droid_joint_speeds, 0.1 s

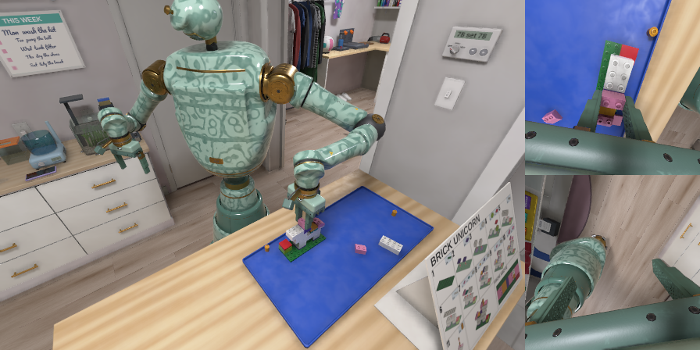R joints -8 47 5 145 161 165 145, 241 -336 148, -3 0 -100, 0 -100 0, 110. L joints -3 69 -8 127 99 -110 36, 305 369 122, 1 1 -100, -60 -80 -1, 30. Torso joints 375. Base. Camera 826 426 686, -76 -27 -60, -32 95 -3

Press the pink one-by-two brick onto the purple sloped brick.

[0.00, 0.00, 0.00, 0.01, 0.00, 0.00, 0.00, 0.00, -0.05, -0.01, 0.01, 0.00, -0.05, 0.04, -0.03, 1.00, -0.001, 0.000, 0.000, 0.00]
